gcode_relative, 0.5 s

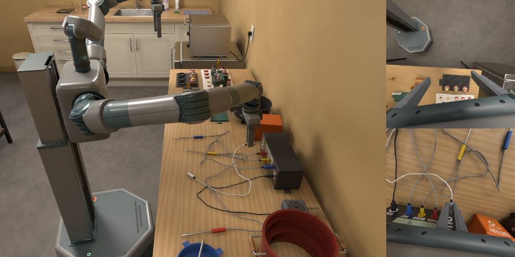R 722 -281 68, 9 -1 -100, 17 98 0, 11. L 444 574 342, 0 0 -100, 0 100 0, 128. Base. Camera 230 -1222 814, 20 81 -55, 97 -23 1

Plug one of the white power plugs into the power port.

T1 G91 G1 X14.2 Y-1.2 Z-7.7 A-0.2 B-0.3 C-0.7 S0.1
T2 G91 G1 X0.0 Y0.3 Z-0.2
